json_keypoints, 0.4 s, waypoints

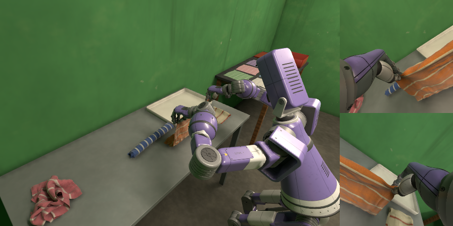R 554 -102 1058, 34 0 -94, 94 1 34, 0, tips 15 39 125, 22 51 126, 2 46 125, -13 47 122. L 551 207 1058, 35 1 -94, -94 -1 -35, 0, tips 14 -39 125, 22 -49 125, 6 -50 127, -12 -46 122. Base. Camera 18 922 1702, 53 -64 -56, -75 -66 5
{"right": {"points": [512.4, -102.1, 1171.1, 544.1, -102.4, 1054.9, 562.9, -102.2, 1061.8], "thumb": [15.4, 38.7, 125.0], "index": [22.3, 51.0, 125.9], "middle": [2.5, 46.2, 124.9], "ring": [-12.5, 47.2, 121.8]}, "left": {"points": [508.7, 206.6, 1170.6, 541.3, 207.2, 1054.7, 560.1, 207.4, 1061.7], "thumb": [14.0, -38.7, 125.1], "index": [22.3, -49.4, 125.4], "middle": [5.8, -50.0, 126.7], "ring": [-12.5, -46.5, 122.0]}, "base": [0.0, 0.0, 0.000]}

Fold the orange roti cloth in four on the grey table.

{"right": {"points": [493.6, -102.6, 1143.4, 510.9, -102.6, 1024.3, 530.3, -102.5, 1028.7], "thumb": [18.8, 73.3, 107.3], "index": [18.1, 28.2, 114.7], "middle": [5.3, 37.7, 119.8], "ring": [-12.5, 47.8, 121.8]}, "left": {"points": [490.9, 207.3, 1142.6, 508.4, 207.6, 1023.5, 527.8, 207.8, 1028.0], "thumb": [18.9, -74.1, 107.9], "index": [18.1, -29.0, 115.3], "middle": [5.0, -38.0, 120.0], "ring": [-12.5, -46.4, 122.0]}, "base": [0.0, 0.2, 0.000]}
